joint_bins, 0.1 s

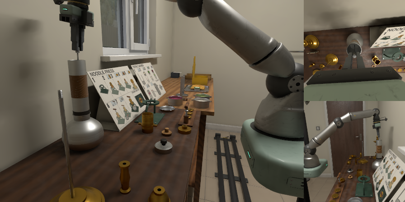R joints -7 46 10 38 -8 90 13, 708 114 366, 13 1 -99, 0 -100 -1, 12. Torso joints 517. Base. Camera 272 661 350, 29 -92 -26, -95 -30 1

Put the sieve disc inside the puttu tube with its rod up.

128 132 128 126 128 129 128 1 128 128 128 128
